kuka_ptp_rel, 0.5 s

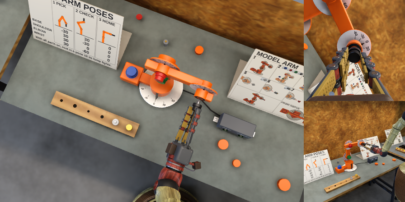R joints -30 -16 74 102 -148 74 101, 592 165 315, 100 -1 0, -1 -36 93, 24. Torso joints 264. Base. Camera 405 253 1417, 16 6 -99, 36 -93 0

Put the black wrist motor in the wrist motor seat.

PTP_REL {A1 1.22, A2 1.51, A3 -0.40, A4 -2.05, A5 -1.11, A6 -1.00, A7 -0.15}
GRIP(13.9)
